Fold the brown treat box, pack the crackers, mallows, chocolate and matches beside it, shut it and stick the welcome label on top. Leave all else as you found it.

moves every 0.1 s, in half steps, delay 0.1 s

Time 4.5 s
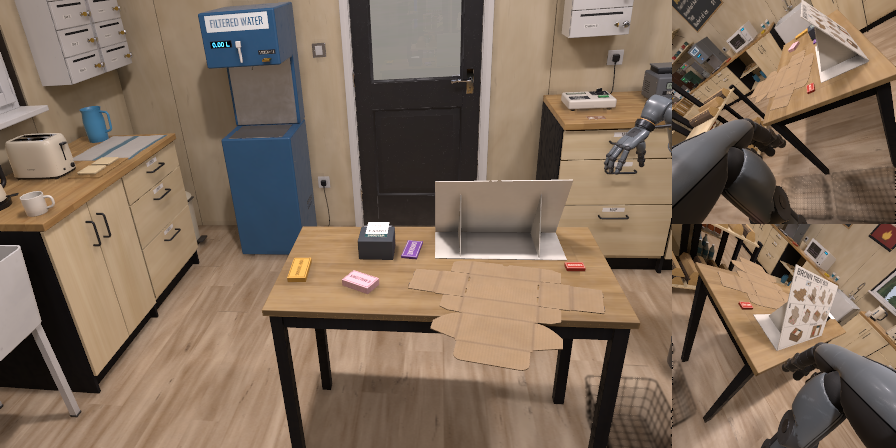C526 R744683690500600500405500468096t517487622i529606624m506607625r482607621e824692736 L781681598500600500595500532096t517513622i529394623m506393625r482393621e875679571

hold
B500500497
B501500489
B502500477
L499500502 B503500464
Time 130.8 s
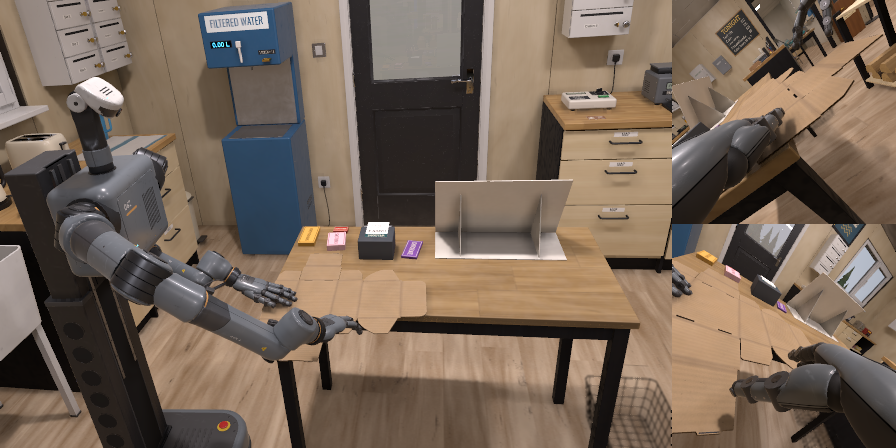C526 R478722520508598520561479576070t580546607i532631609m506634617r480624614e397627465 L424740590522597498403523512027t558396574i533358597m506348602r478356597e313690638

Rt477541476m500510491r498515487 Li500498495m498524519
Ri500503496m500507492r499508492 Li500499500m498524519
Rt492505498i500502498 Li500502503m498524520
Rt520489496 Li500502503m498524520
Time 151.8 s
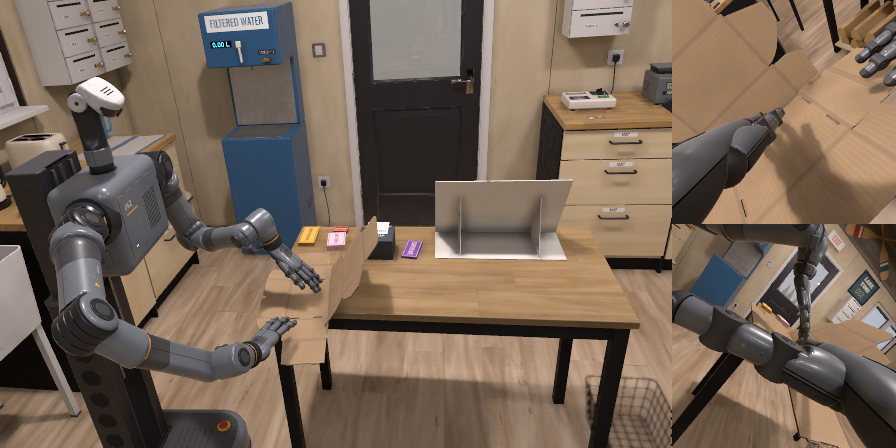C526 R432735530515591540532458585096t624502533i533643596m506652601r478644597e371642450 L443720594475597504405475516025t558396574i533357596m506353607r478356597e361696646

R404524506514470496500e494500498 L509474511503502521500m500495495
R423530530514468493500e508524509 L505486507503502513500m500498498
R449536551512468492500e528544523
R473536558511474491500
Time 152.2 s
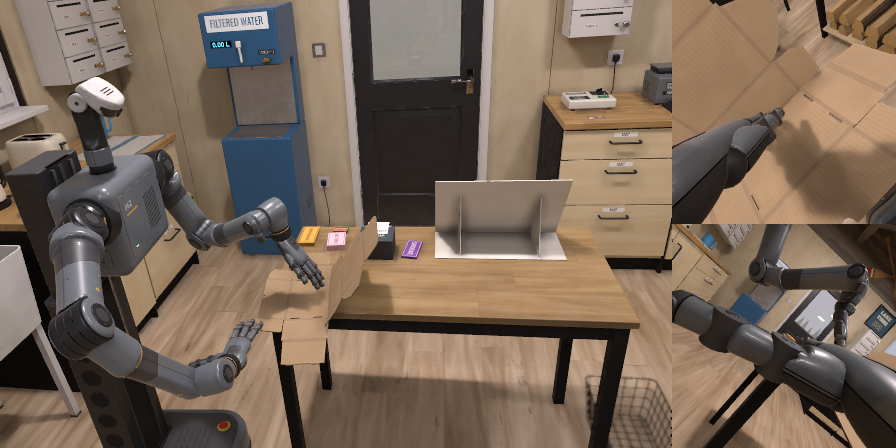C526 R414741535509585551510448585096t624502533i533643596m506652601r478644597e369644450 L444715596463592507409462517028t558396574i533357597m506347601r478356597e371695643

R487528549508480491500
R494516529
R498506509
R500502500500500500500
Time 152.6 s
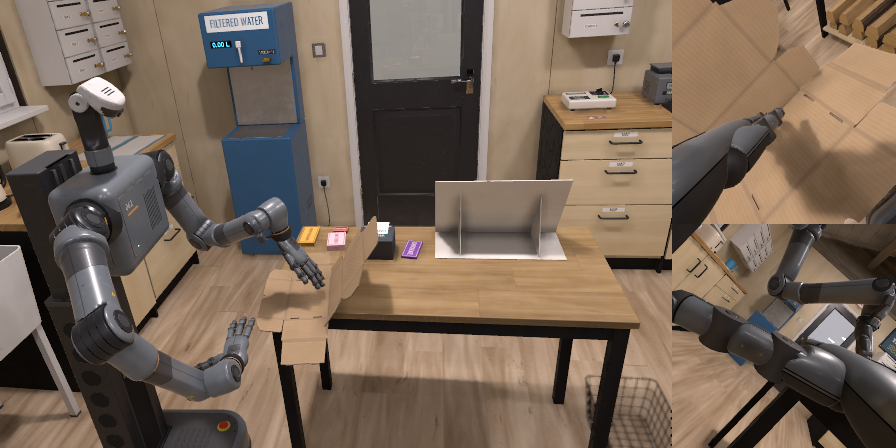C526 R411745543507582556497444583096t624502533i533643596m506652601r478644597e374652455 L445715596463593507409462516028t558396574i533357597m506347602r478356597e371695643

L500500500
R500500500
Lt509506503i499504505m500502502
Lt522528518i498512513m500513511r501505506
Lt517558536i497527522m500529519r502517515
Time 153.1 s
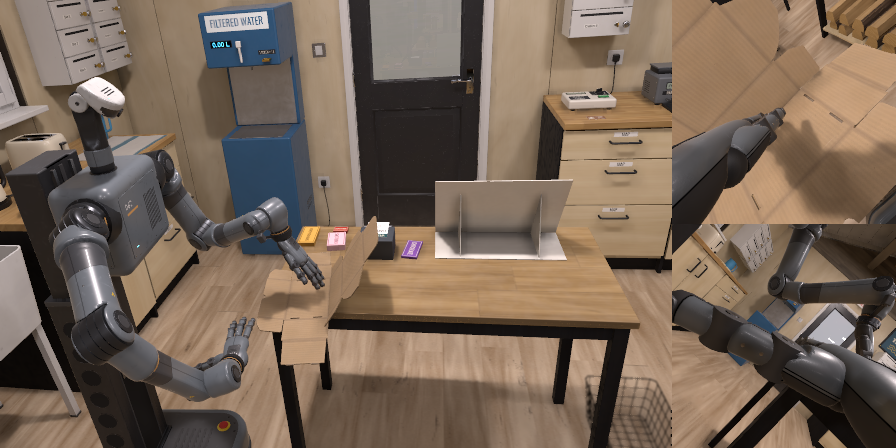C526 R411745543507582556497444583096t624502533i533643596m506652601r478644597e374652455 L445715596463593507409462516029t562399575i533359599m506348603r478356597e371695643

Lt487583546i497527520m500533518r502523518
Lt442593534m500528512r503529517
Lt446563517i498514507m500518506r502517509
Lt460533502m500512503r501514505
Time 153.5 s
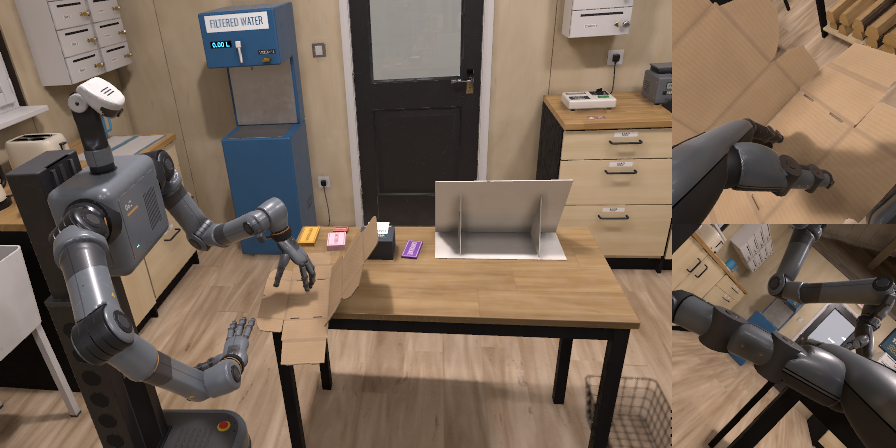C526 R411745543507582556497444583096t624502533i533643596m506652601r478644597e374652455 L445715596463593507409462516088t545490625i530387620m506384623r481383618e371695643

Lt485514496m500507500
Lt492507498m500503500
L503500500
L510500501502502510500
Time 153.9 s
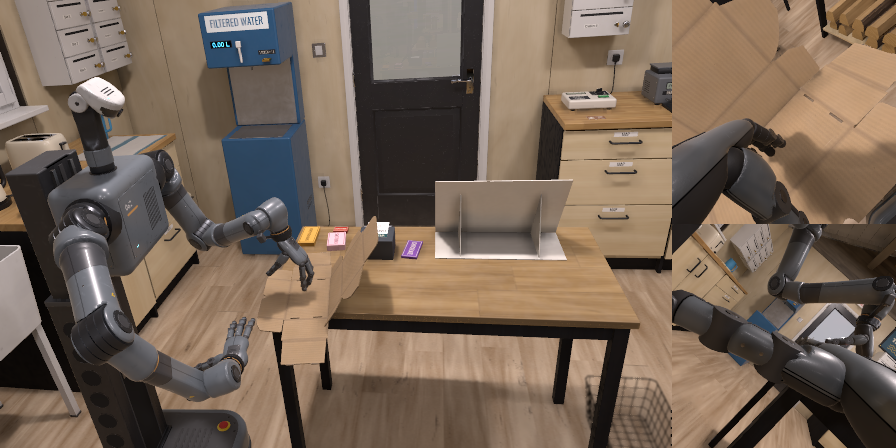C526 R411745543507582556497444583096t624502533i533643596m506652601r478644597e374652455 L445715596463593507409462516096t519512622i529394623m506393625r482392620e371695643

L520502501506506521500
L526504501508508528500
L527504502508508530500
L527502502507508532500e568466487
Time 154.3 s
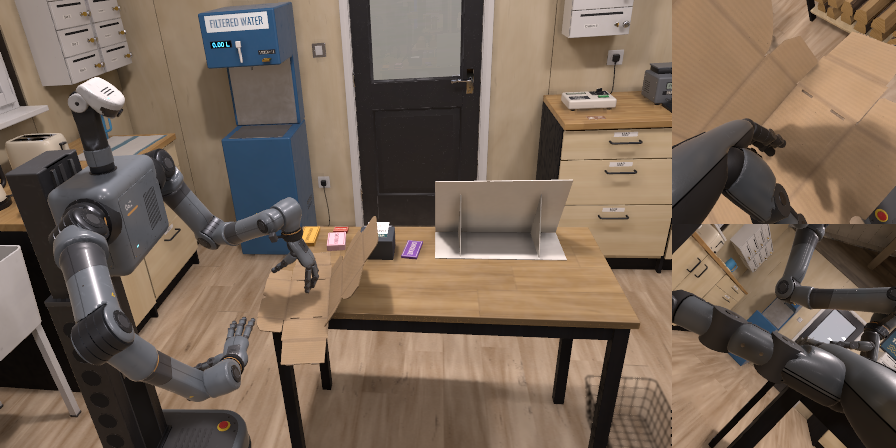C526 R411745543507582556497444583096t624502533i533643596m506652601r478644597e374652455 L449715596449585512417447518096t517513622i529394623m506393625r482393621e380693640

L526502501507508532500e577450514
L522502502506506524500e566450524
L517502504504504517500e544464516
Le523482506
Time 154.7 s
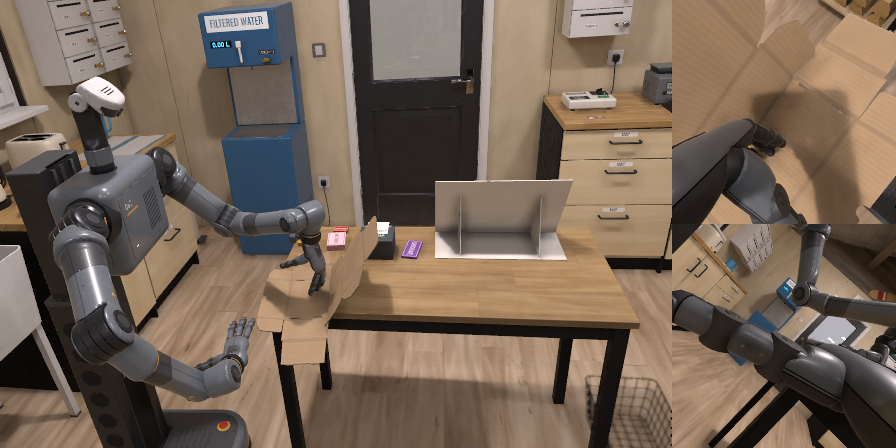C526 R411745543507582556497444583096t624502533i533643596m506652601r478644597e374652455 L453715597433571520431430519096t517513622i529394623m506393625r482393621e395684641

L500498500500500503500
hold
L500500500
L502504501
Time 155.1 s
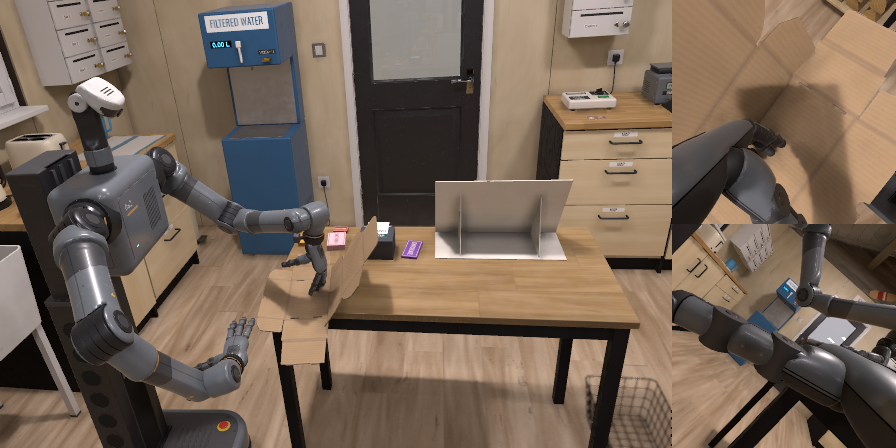C526 R411745543507582556497444583096t624502533i533643596m506652601r478644597e374652455 L453715597431569520433428519096t517513622i529394623m506393625r482393621e398681642

L500512500
L500520500
L500520500
L497518500
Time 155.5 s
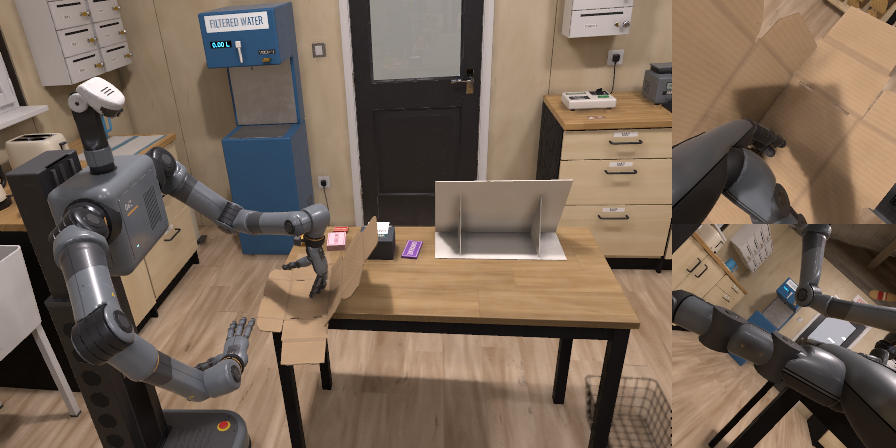C526 R411745543507582556497444583096t624502533i533643596m506652601r478644597e374652455 L454718597431570520433428519096t517513622i529395624m506395625r482393621e397682642

L496518502
L496518502i500497499m500495499
Li500496499
Li501495498m500493498r500499500
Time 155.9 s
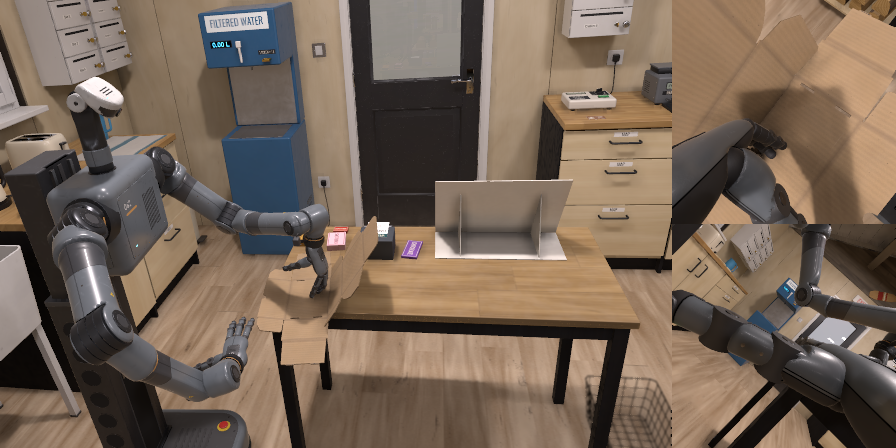C526 R410745543507582556497444583096t624502533i533643596m506652601r478644597e374652455 L454718597433572519431430520096t517513622i529398625m506397625r482394621e397682642

Li501494498m500492498
Li501493497m500491498
L495516503i501492497
L495520503i501491497m500491499r500498500
L495522503m500490498
Li501490496m500489498
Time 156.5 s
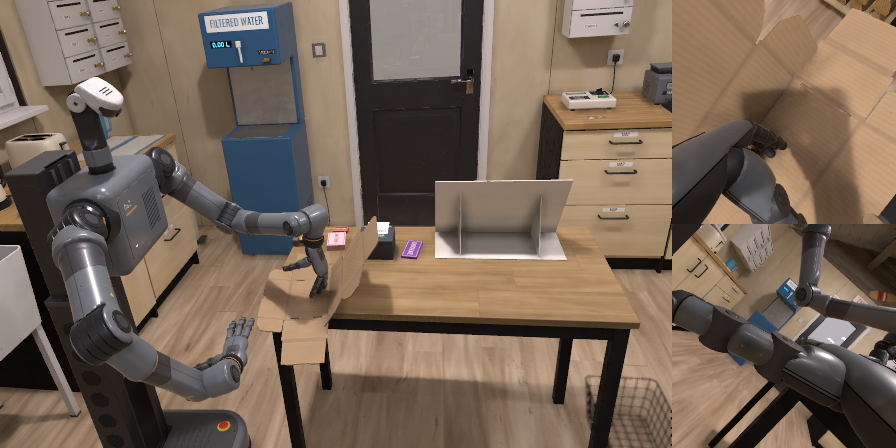C526 R410745543507582556497444583096t624502533i533643596m506652601r478644597e374652455 L454718597433572520431431520096t517513622i529397625m506396625r482394621e397682642

Li501490496
Li501490496m500488498
Li501489496
Lm500487498r500497499
Li501488495
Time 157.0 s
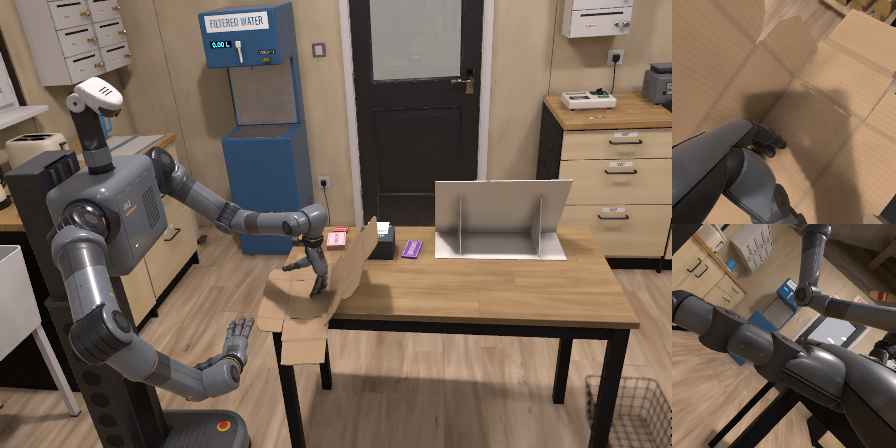C526 R410745543507582556497444583096t624502533i533643596m506652601r478644597e374652455 L454718597434572519430431520096t517513622i529397624m506396625r482394621e397682642

Lm500486498
Li501487494
Lm500486498
Li501487494m500485497
hold
Li501487494m500484497
hold
Li501486493
Lm500483497
hold
Lm500482497
R505506504 Li501486493
R498528522504500501500 L497522503m500482496
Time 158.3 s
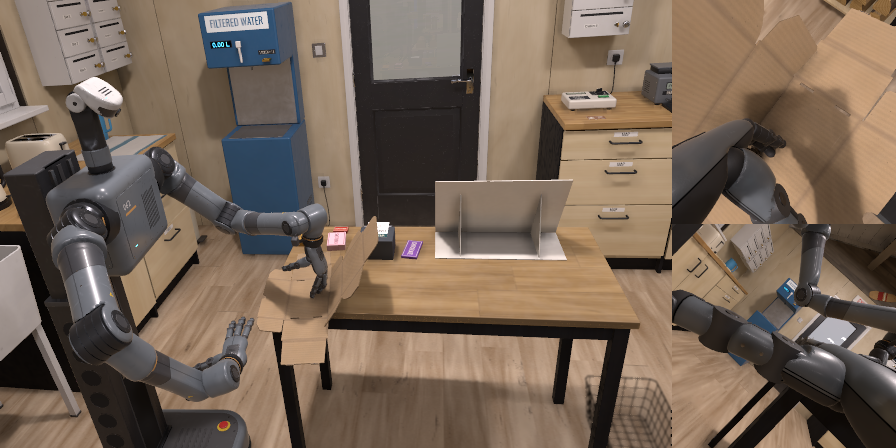C526 R410745543507582556497444583096t624502533i533643596m506652601r478644597e374652455 L454718597434572520430431520096t517513622i529394624m506395625r482392621e397682642

R490550544512502502500 Lm500481496r500501500
R489562554514504502500 Lm500481495
R496558551513502500500
R531538534507502501500 Li501488494m500480495r500501500
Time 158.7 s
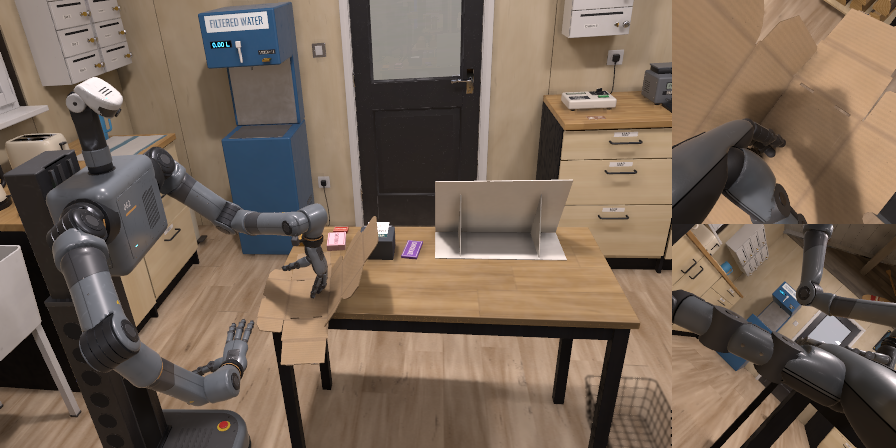C526 R408754551508578562498438579096t624502533i533643596m506652601r478644597e374663461 L454718597434572520430431520096t517513622i529393623m506395625r482392621e397682642

R568510515
R557486503497502503500 Li501489495m500480495
R524468499495502503500
R503448497491508505500 Lm500479494
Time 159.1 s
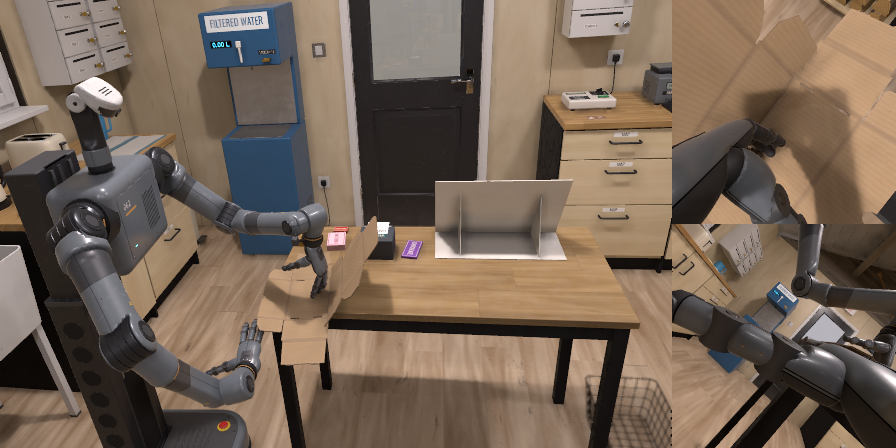C526 R416758556508576564499436577096t624502533i533643596m506652601r478644597e379668468 L454718597434572520431431520096t517513622i529392623m506394625r482393621e397682642

R500434497489514507500e481444451 Li501490495
R508430496488514508500 L499522502i501491496
R522434495488514508500 Li501492496
R538440495486512507500 Li501493497m500480493
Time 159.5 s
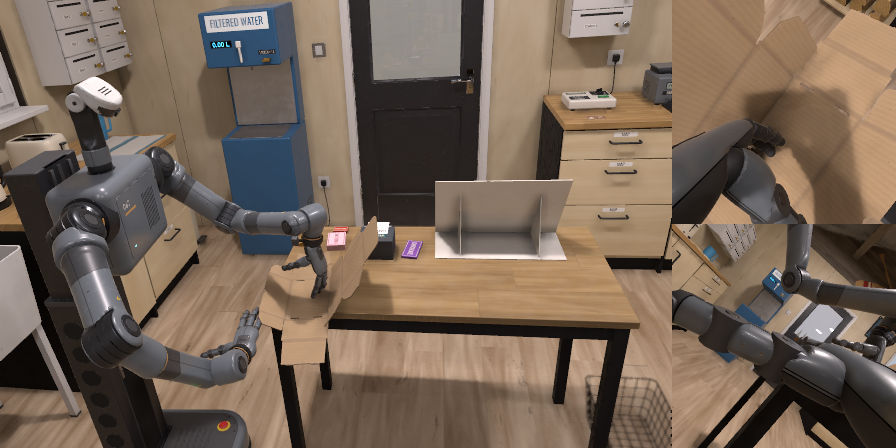C526 R417744555509582556509443582096t624502533i533643596m506652601r478642599e376657458 L454717597434572520430431520096t517513622i529391622m506394625r482393621e397682642

R548450496485508506500
R559464495486504504500 Li501494497m500480493
R563480493487502503500 Li500496498
R565494494492502501500 Li500497498
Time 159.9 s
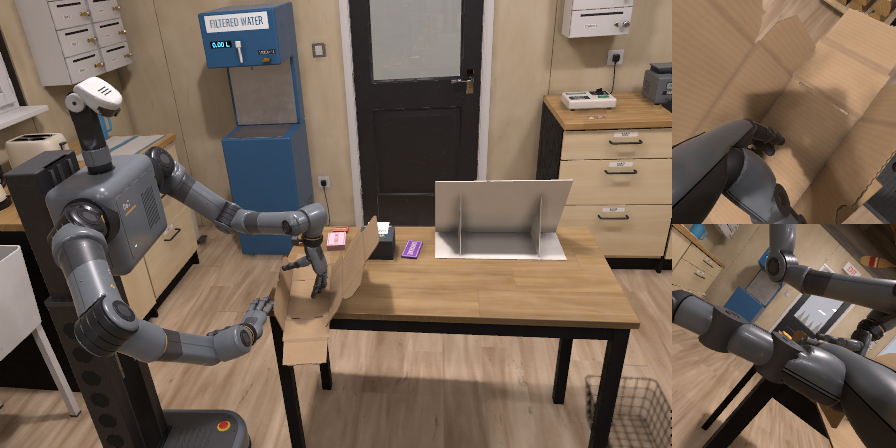C526 R425733553509588546516453587096t624502533i533643596m506652601r479640601e379647456 L454717597434572519430431519096t517513622i529390622m506392624r482393621e397682642

R559508495496502502500 Li500498499
R552518497497502503500 Li500499499
R545522496496502502500 Li500501500
R529516496 L497522503i500503501
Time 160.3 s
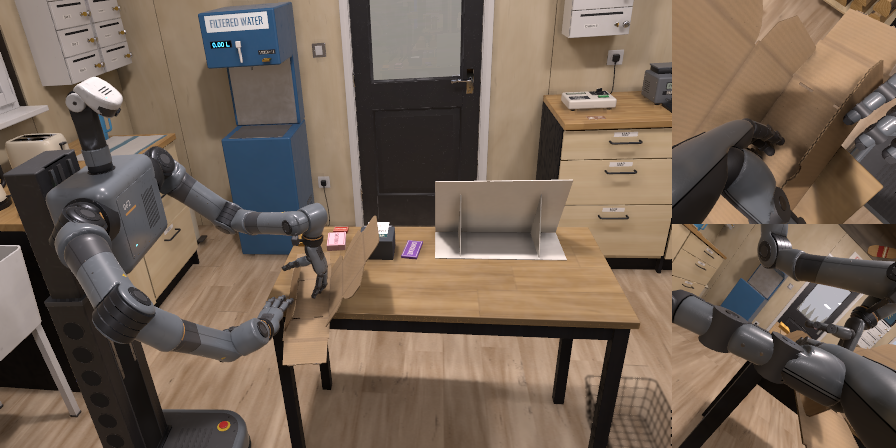C526 R436734552508591541516458589096t624502533i533643596m506652601r478643599e387644460 L454718597434572519430431519096t517513622i529390621m506392624r482393621e397682642

R513510497 Li499506503m500481495
R493500499500502503500 Li499508503m500481495
R479492500503502503500 L496524502i499510503
R469490500 Li500501501
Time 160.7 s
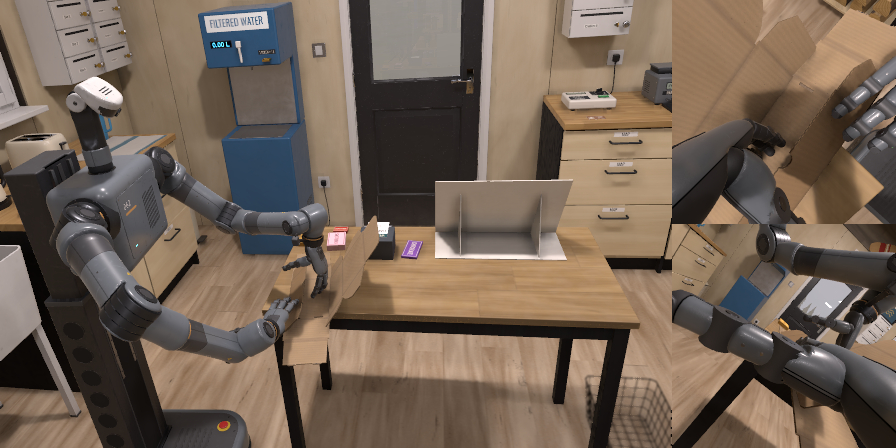C526 R438735552509591540516459590096t624502533i533643596m506652601r478644597e388644461 L454718597434572519430431520096t517513622i529393623m506393624r482393621e397682642

R466492500 L495522503i500496500
R479496500
Li500498499
L495524503m500479495
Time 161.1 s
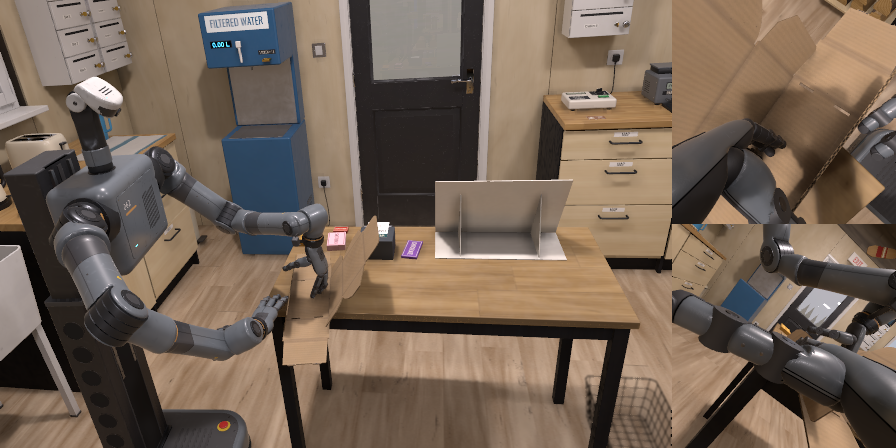C526 R431732552509591542517458589096t624502533i533643596m506652601r478645596e383644457 L454718597434572520430431519096t517513622i529396624m506394624r482393621e397682642

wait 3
Lm500478494
Lm500477494
hold
L493524505501500508500
L489528507499500504500
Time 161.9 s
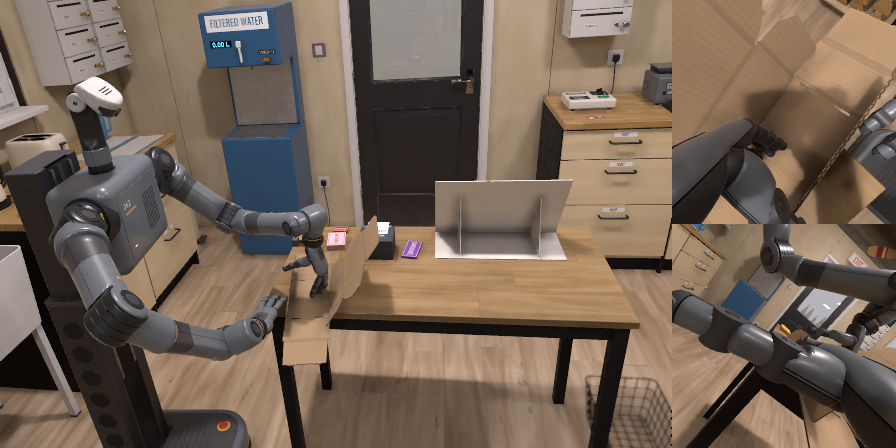C526 R431732552509590542517457589096t624502533i533643596m506652601r478645596e383644457 L454718597434573520430431519096t517513622i529398625m506394624r482393621e397682642

L484532507498500499500
L478532508497500495500
L475534511495500493500
L475534511494500492500
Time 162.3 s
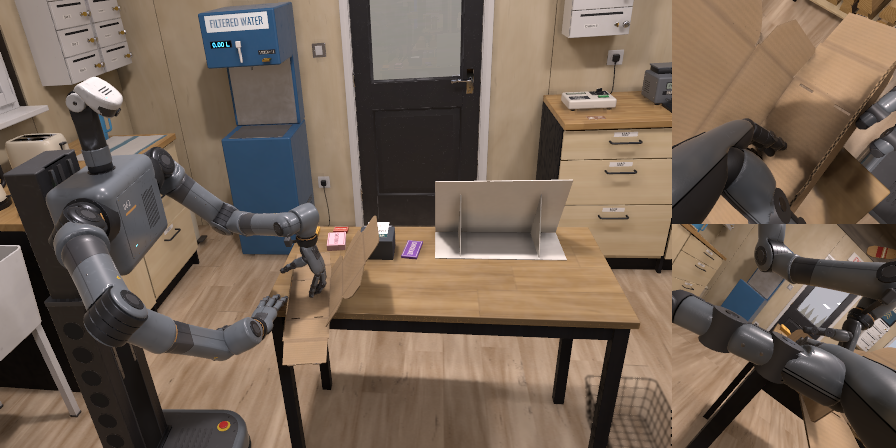C526 R431732552509590542517457589096t624502533i533643596m506652601r478645596e383644457 L453719597441579519424438521096t517513622i529398625m506394624r482393621e393684645

L477534509495500493500m500479495
L480534509495500493500
L484534507495500496500m500483496
L488532505497500497500m500484497
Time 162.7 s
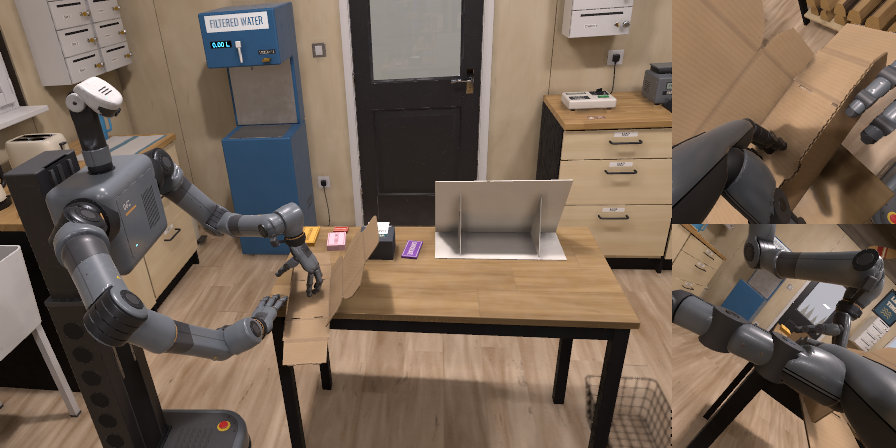C526 R431732552509590542517457589096t624502533i533643596m506652601r478645596e383644457 L450720598456589514415454524096t517513622i529398625m506389623r482393621e383687651

L492530506499500502500m500486497
L496530505
Lm500488497
Lm500489498
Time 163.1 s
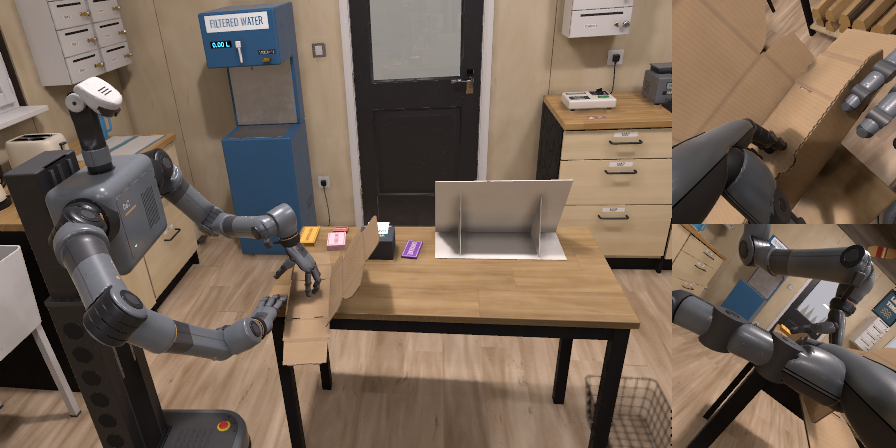C526 R431732552509590542517457589096t624502533i533643596m506652601r478645596e383644457 L449721598462592512412460525096t517513622i529398625m506388624r482393621e379689654

Lm500489498
Lm500490498
Lm500490499
L496530505m500491499
L496532505
L496534505m500492499
hold
Lm500492499
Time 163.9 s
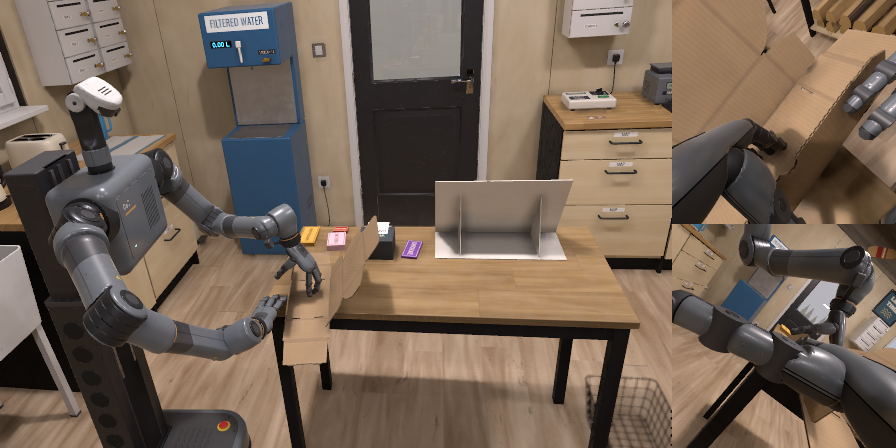C526 R431732552509590542517457589096t624502533i533643596m506652601r478645596e383644457 L450721598463592512411461525096t517513622i529398625m506391624r482393621e379688654

L493534505
L493536505m500492500
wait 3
R490502499
R474504497 L491536505m500491500
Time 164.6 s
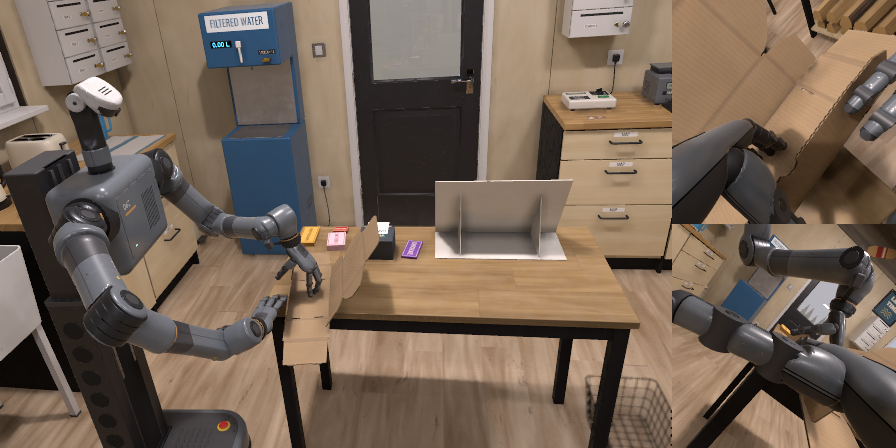C526 R431732552509590542517457589096t624502532i533643596m506652601r478645596e383644457 L450722598463592512411462525096t517513622i529398625m506393624r482393621e379689654

R464508499
R457508498499502502500
R443500484499508507500
R436490467497514513500
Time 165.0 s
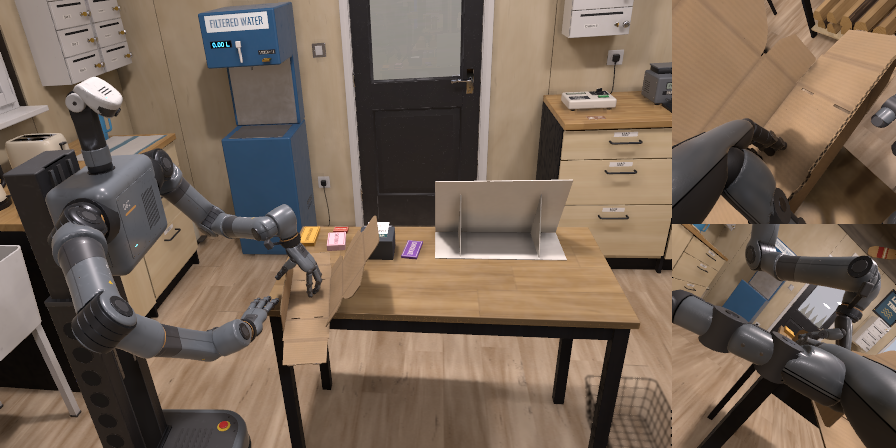C526 R422732552509591541518458589096t624502532i533643596m506652601r478644597e377645454 L450722598464592512411462525096t517513622i529398625m506393624r482393621e378689654

R448484462497518519500
R467482467499520523500
R479482469501522524500 Lt500499500
R483482470501520524500 L492538506
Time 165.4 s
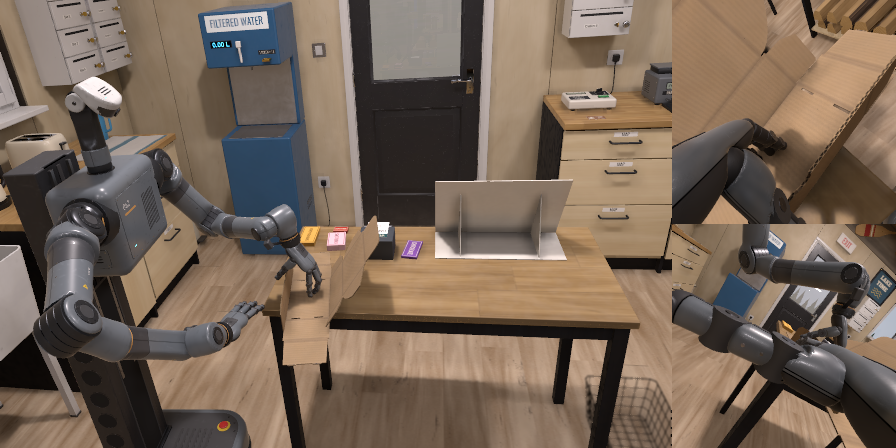C526 R410729544503592539534462586096t624502532i533643596m506652601r478644597e364639447 L450722598464592512411462525096t517513622i529398625m506392624r482393621e378689654

R485486474500516521500
R491490482500512516500 Lm500491500
R496496492501508508500
hold
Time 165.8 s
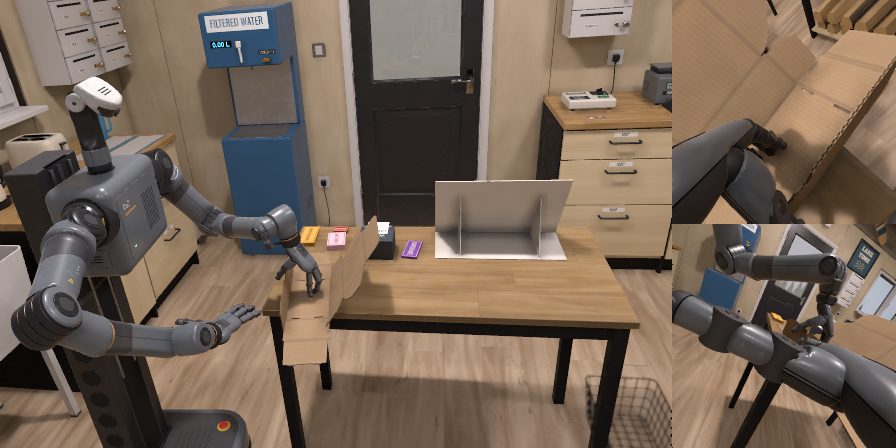C526 R406725538494592540550468580096t624502532i533643596m506652601r478644597e359633445 L450722598464593512411462525096t517513621i529398625m506393624r482393621e378689654

hold
Lt501499500
Lt501498500
hold
R507502501 Lt500498500
R510502501 Lt500497501
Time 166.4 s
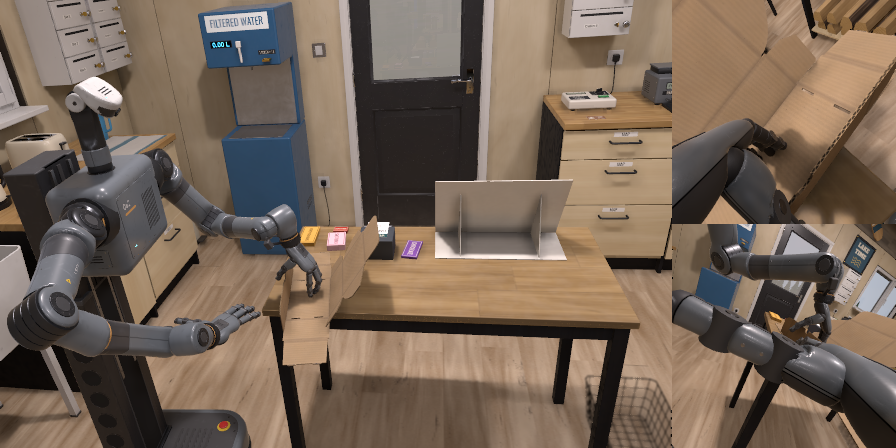C526 R405725538494591540552468579096t624502532i533643596m506652601r478644597e358633445 L450722598464593512411462525096t518511622i529398625m506393624r482393621e378689654

hold
hold
R506504502
hold
